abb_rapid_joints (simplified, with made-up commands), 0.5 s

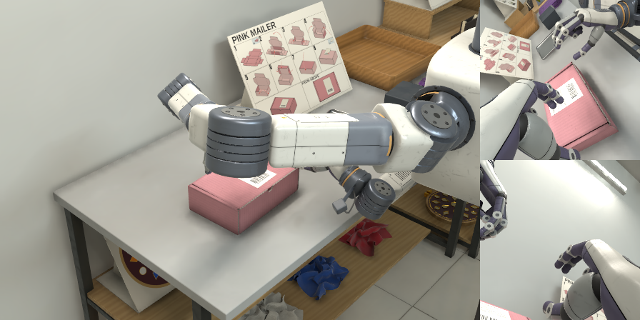R joints 23 9 -87 105 91 92 -93, 426 62 155, 97 -2 -26, 25 -10 96, 52, tips 15 13 124, 23 81 125, 7 81 125, -10 40 66, -21 39 59. L joints 113 60 -123 99 -45 58 109, 500 247 188, 2 0 -100, 1 100 0, 73, tips 15 -3 125, 24 -91 125, 6 -91 125, -10 -40 66, -21 -39 59. Torso joints 673. Base. Camera -285 1171 967, 52 -66 -54, -78 -62 0
T_ROB_R: MoveAbsJ [23.0,8.8,-87.2,105.4,91.2,91.9,-93.0], v10, fine, tool0;
T_ROB_R: g_MoveTo 52.2;
T_ROB_R: Set_thumb [15.0,13.4,124.2];
T_ROB_R: Set_index [23.4,80.6,125.2];
T_ROB_R: Set_middle [6.8,80.6,125.5];
T_ROB_R: Set_ring [-9.7,40.4,65.8];
T_ROB_R: Set_little [-21.5,39.2,59.3];
T_ROB_L: MoveAbsJ [113.3,60.2,-123.0,98.8,-44.7,58.0,108.9], v10, fine, tool0;
T_ROB_L: g_MoveTo 73.2;
T_ROB_L: Set_thumb [14.6,-2.5,124.6];
T_ROB_L: Set_index [23.9,-90.9,125.4];
T_ROB_L: Set_middle [6.3,-90.7,125.4];
T_ROB_L: Set_ring [-9.8,-40.2,66.1];
T_ROB_L: Set_little [-21.1,-39.1,59.4];
Set_torso [672.8];
Set_base [0.0,0.0,0.0];

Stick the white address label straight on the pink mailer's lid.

T_ROB_R: MoveAbsJ [22.7,8.9,-87.4,105.9,90.8,92.0,-93.3], v10, fine, tool0;
T_ROB_R: g_MoveTo 51.9;
T_ROB_R: Set_thumb [15.1,13.3,124.3];
T_ROB_R: Set_middle [6.7,80.6,125.5];
T_ROB_R: Set_ring [-9.7,40.4,65.9];
T_ROB_R: Set_little [-20.8,39.1,58.8];
T_ROB_L: MoveAbsJ [113.3,60.1,-123.0,98.8,-44.7,58.0,108.9], v10, fine, tool0;
T_ROB_L: g_MoveTo 73.1;
T_ROB_L: Set_thumb [14.9,-2.3,124.5];
T_ROB_L: Set_index [23.8,-90.3,125.2];
T_ROB_L: Set_ring [-9.8,-40.1,66.2];
T_ROB_L: Set_little [-20.3,-39.1,58.7];
Set_base [0.0,0.1,0.0];
